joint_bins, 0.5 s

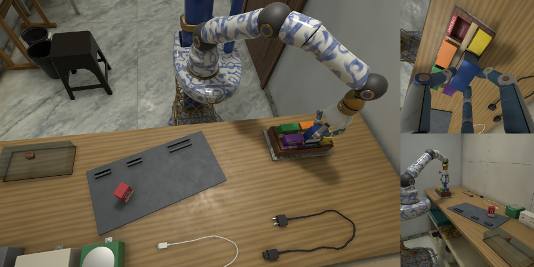R joints -33 47 15 60 -10 75 46, 502 384 942, -2 1 -100, 100 0 -2, 39, tips 0 -31 147, 23 13 146, -22 13 145. Torso joints 483. Base. Camera 838 -167 1610, -49 12 -87, 14 99 6

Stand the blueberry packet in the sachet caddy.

128 130 128 132 128 123 128 43 128 128 128 128 128 128 128 128 128 128 128 128 128
